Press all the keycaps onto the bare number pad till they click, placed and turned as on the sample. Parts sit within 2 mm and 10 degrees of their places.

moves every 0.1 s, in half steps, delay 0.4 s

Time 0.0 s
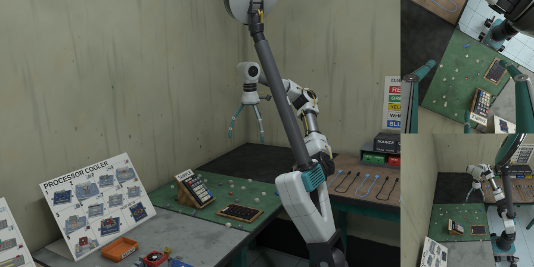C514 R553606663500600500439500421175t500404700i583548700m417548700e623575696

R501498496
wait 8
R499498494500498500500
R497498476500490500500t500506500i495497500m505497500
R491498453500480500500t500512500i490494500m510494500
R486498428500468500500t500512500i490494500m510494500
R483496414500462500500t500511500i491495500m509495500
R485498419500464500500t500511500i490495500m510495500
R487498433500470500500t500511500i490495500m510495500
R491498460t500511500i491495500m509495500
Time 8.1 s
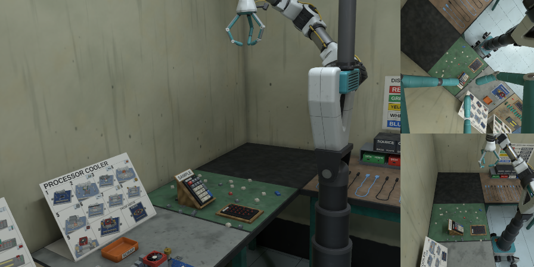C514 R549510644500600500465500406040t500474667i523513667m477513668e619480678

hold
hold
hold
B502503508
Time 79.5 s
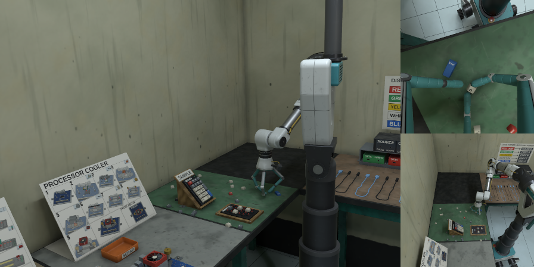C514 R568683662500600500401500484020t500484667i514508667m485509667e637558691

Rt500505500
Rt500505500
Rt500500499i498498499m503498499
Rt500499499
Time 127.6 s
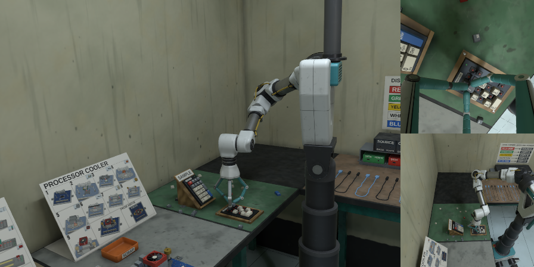C514 R524675618500600501581500441010t500495666i514507668m486506668e575564683

hold
hold
R499500499
hold
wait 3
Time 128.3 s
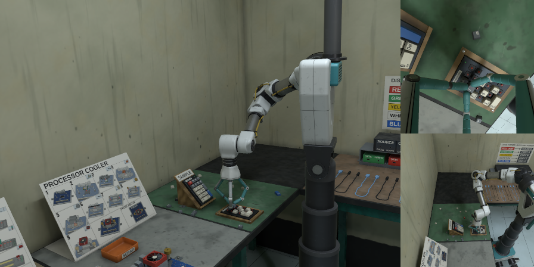C514 R524675618500600500581500441010t500495666i514507668m486506668e575565683

R503502497
R504504499
R504508499
R503508497
R501506499
R500504497
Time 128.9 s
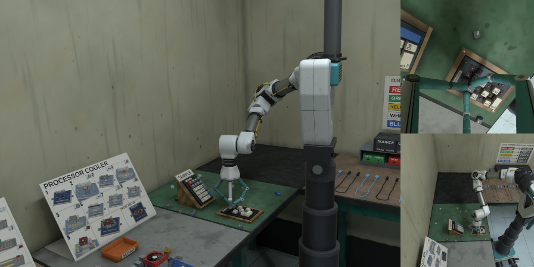C514 R524676618500600500581500442010t500495666i514507668m486506668e575565683

R500502497
hold
hold
hold
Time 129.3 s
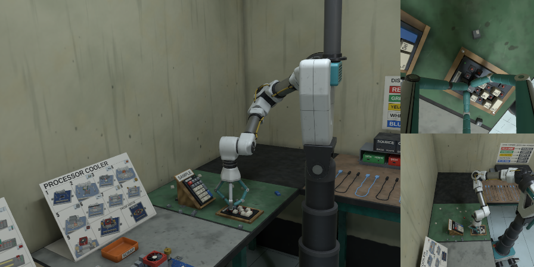C514 R524677618500600500581500442010t500495666i514507668m486506668e575566682

R501500499t500497501i498500499m502501499
Rt500491501i500502499m500502499
Rt500488501i501502500m498503500
Rt500488501i502502500
Rt500491501
Rt500493501
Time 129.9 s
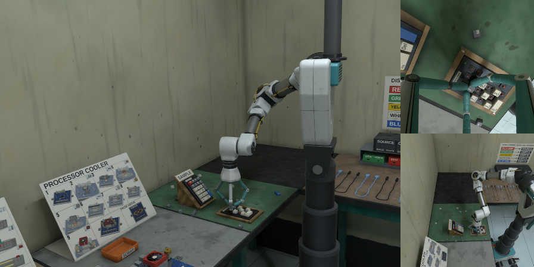C514 R524678618500600500581500442011t500494667i514507668m487506668e575566682

hold
R500498497t500500501
R500494497t500503500
R502492496
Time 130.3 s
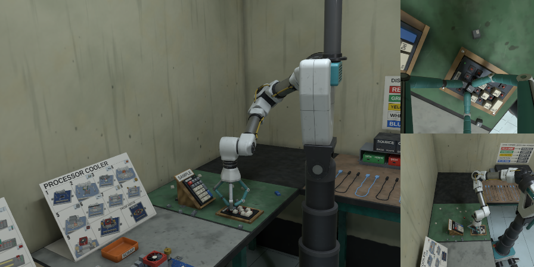C514 R524678618500600500581500441023t500482667i516509668m485509668e575566682

R503490494
R507492493t500501500
R507494493
hold
hold
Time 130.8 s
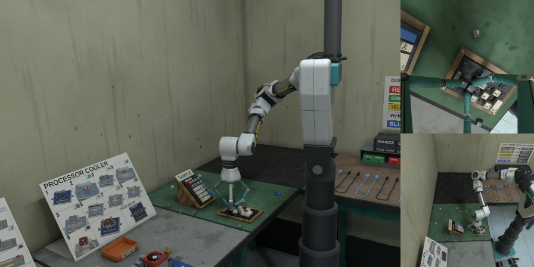C514 R524677618500600500581500442023t500481668i516509668m485509668e575566682

hold
R503496494t500503500i497499500m503498500
R506496492t500505500i496498500m505497500
R506498492t500505500i496498500
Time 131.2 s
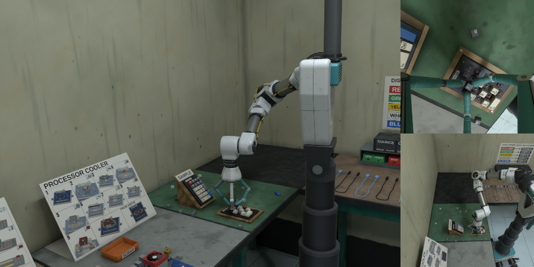C514 R525677617500600500581500441023t500482668i516509668m485509668e575566683

Rt500505500i496497500m505497500
R502502496t500505500i496497500m505497500
R500502497t500505500i496497500
R501504499t500505500i496498500m505497500
R501504499500498500500t500505500i496498500m505497500
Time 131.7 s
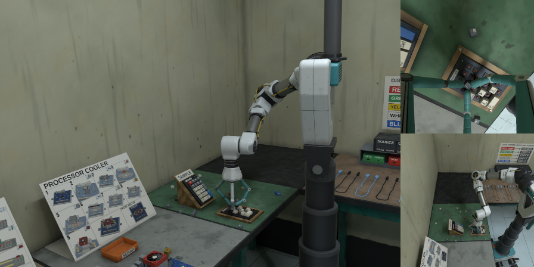C514 R526676616500600500581500442014t500487668i512507667m489506668e575566683

R501504499500490500500t500505500i496498500
R503506497500484500500t500501500i499499500m501499499
R503512497500484500500t500503498i496498497m505497497
R503516497t500505497i493496496m508495495
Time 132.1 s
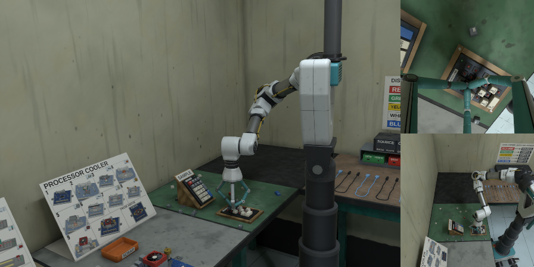C514 R526677616500600500581500442002t500493668i507504667m494503668e575566682

R503516497t500507496i491495495m509494494
Rm509494495
R503508497
R504500499
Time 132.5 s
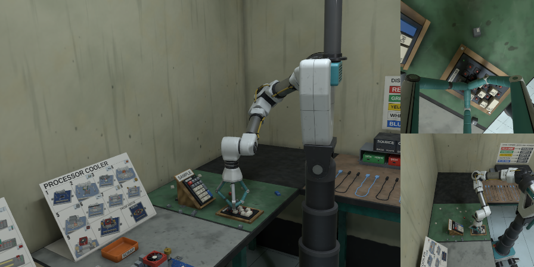C514 R526677616500600500585500448000t500495667i506503668m495503668e575566682

R504492499
R503488497
R503488497
Rt500506497
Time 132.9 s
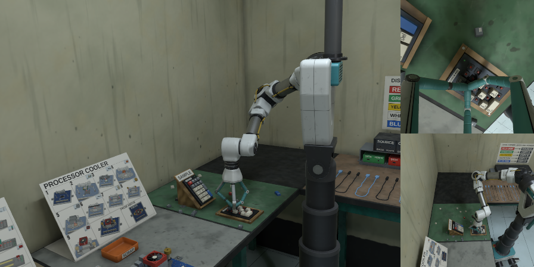C514 R526678616500600500586500449000t500496665i505503666m496503666e575566682

Ri493496496
hold
hold
R502490482500498500500t500504498i495497497m506496496
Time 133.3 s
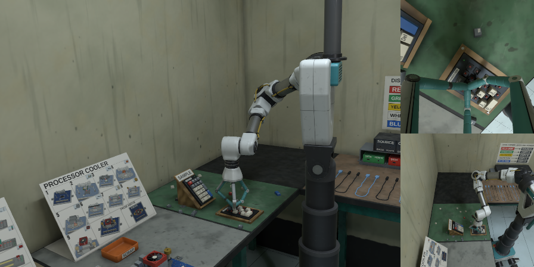C514 R526677616500600500586500449000t500496666i505503667m496503667e575565683

R501482460500496500500t500494500i504502499m496502499e481498491
R501482431500494500500t500485500i514509500m485509500e461506476
R502490408500490500500t500485501i517511501m481511501e446516463
R505496391500488500500t500485501i514508501m486508501e441530451
R505502388500488500500
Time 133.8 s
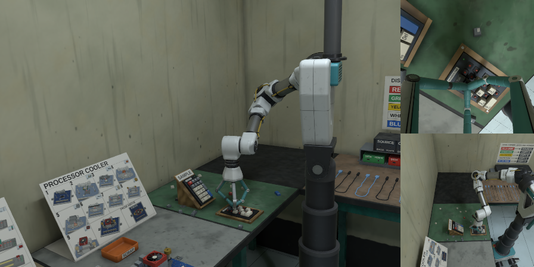C514 R526676615500600500586500449000t500495667i505503667m496503667e575565683

R506512401500490500500t500495500
R503522421500492500500m499500500
R503530451500494500500
R501532475
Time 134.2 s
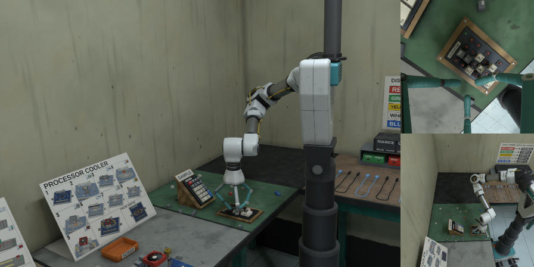C514 R526674599500600500589500455037t500477667i522513667m478513668e566568676

R502524490
hold
hold
hold
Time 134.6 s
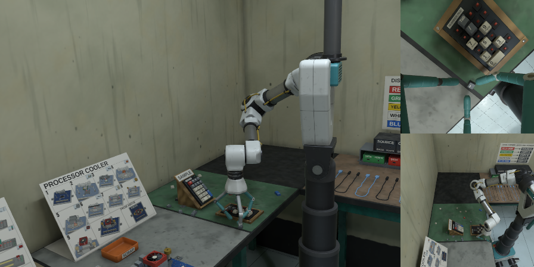C514 R527678586500600500591500459040t500474667i523513667m477513668e558575667

R501504499500498500500t500503500i498499500m503499500
R500510500500494500500t500505500i496498500m505498500
R500512500t500505500i496498500
R500508497t500505500i496498500m504497500
R500504497t500505500i496498500m504497500
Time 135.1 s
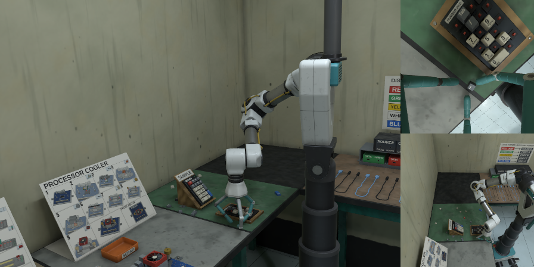C514 R527681586500600500591500459040t500474667i523513667m477513668e558577666

Rt500505500i496498500m504497500
Rt500505500i496498500m504498500
Rt500505500i496498500m504498500
Rt500505500i496498500m504498500
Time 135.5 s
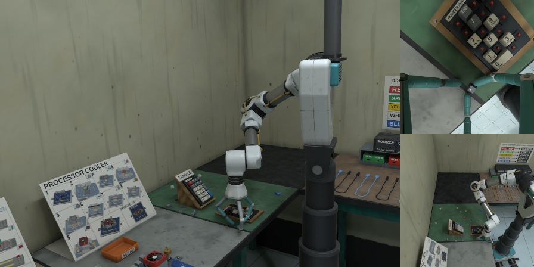C514 R527683586500600500592500461028t500481667i518511667m483510668e558577665

Rt500505500i500500501m501500500
Rt500505500
Rt500505500m500501499
Rt500505500
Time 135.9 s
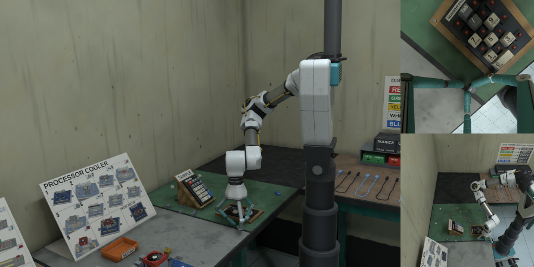C514 R527683586500600500592500461016t500487667i514508667m487507668e558577665

Rt500505500i500500499
Rt500500499i497498498m503498499
hold
R501496499t500499499i496498499m504498499
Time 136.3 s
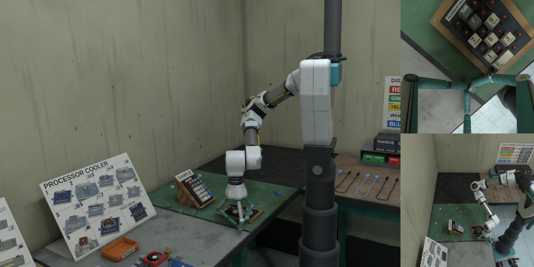C514 R527683586500600500592500461012t500494667i514508668m487507668e558577665

R501486499t500501500
R501472499
R500456503
R501448513500504500500
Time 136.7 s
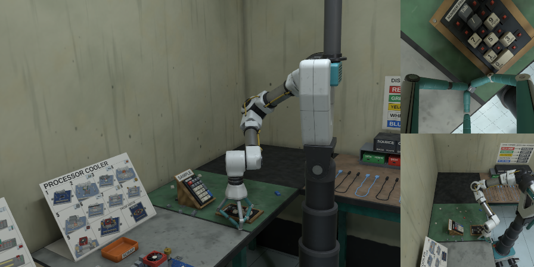C514 R527683586500600500592500461010t500495666i514507667m487506667e558577665

R503452535500508500500
R505464558500510500500
R506480574500512500500
R507490578501514499500
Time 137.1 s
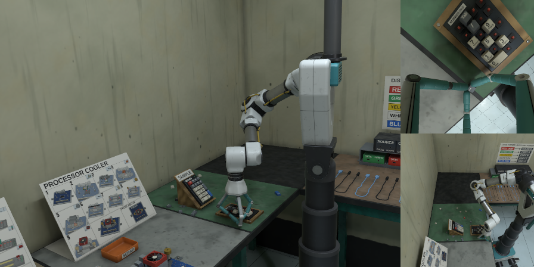C514 R527678586500600499592500461009t500496666i514507668m488506668e558575666

R507496581501514499500
R506498579501514499500
R506498579500514500500
R506498579501514501500
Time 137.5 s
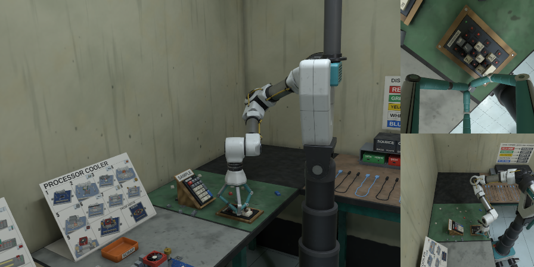C514 R528672597500600499590500455009t500496666i514507668m488506668e563570674

R507502578501512501500
R506506571501512501500
R504514554500510500500
R502518534
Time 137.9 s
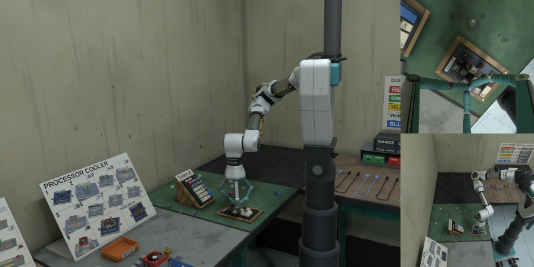C514 R529672612500600499585499448009t500496666i514507668m488506668e573565682

R501514516
R501506504
Re499494501
hold
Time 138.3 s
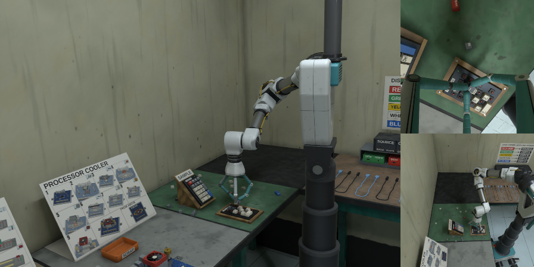C514 R529675625500600499581500442009t500496666i514507668m488506668e583562687

hold
hold
R502502496500498500500
R500504494500494500500
